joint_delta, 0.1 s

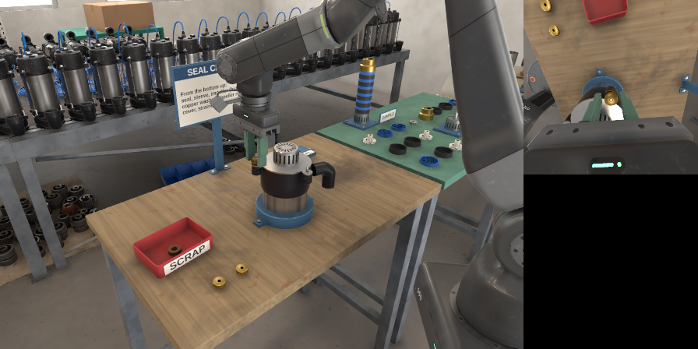R joints 21 36 77 0 66 -67, 526 -254 158, 0 0 -100, 72 -70 0, 33. Torso joints 376. Camera 400 492 534, 13 -86 -49, -99 -15 -1

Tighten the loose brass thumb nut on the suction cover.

R500500500500500501471
